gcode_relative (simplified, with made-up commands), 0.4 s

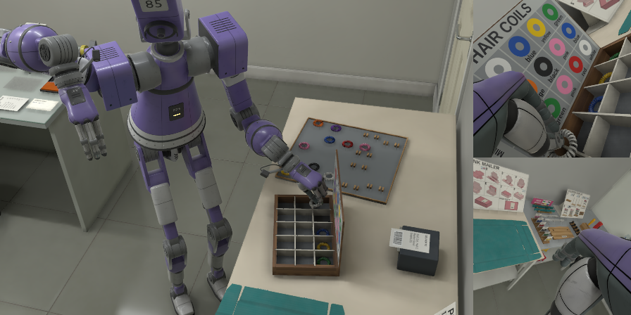R 431 -321 571, 0 0 -100, 100 0 0, 96, tips 15 -12 123, 21 106 124, 4 106 125, -13 107 122. L 454 311 84, 26 32 -91, -89 -28 -35, 0, tips 15 -36 124, 16 -55 126, 6 -44 70, -10 -41 62. Base. Camera 1574 -434 1397, -71 30 -64, 43 90 -6

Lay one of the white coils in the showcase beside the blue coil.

T2 G91 G1 X24.9 Y-8.2 Z-10.1 A2.6 B-1.9 C-0.9 S0.0
T2 M100 (thumb) 0.0 0.1 -0.1
T2 M100 (index) -0.4 -1.3 0.1
T2 M100 (middle) 0.0 0.3 2.1
T2 M100 (ring) 0.0 0.2 1.2
